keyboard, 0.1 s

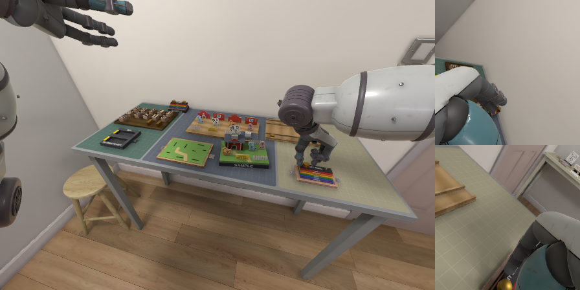R 326 400 417, 0 100 -1, 100 0 2, 17, tips 22 32 153, 23 84 155, 9 55 89. L -228 5 443, 72 21 66, 69 -33 -64, 119, tips 21 14 152, 30 -130 154, 6 -130 154. Base. Camera 451, 0 62 79, 100 0 0

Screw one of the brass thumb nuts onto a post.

R> a1 r4 q4 x1
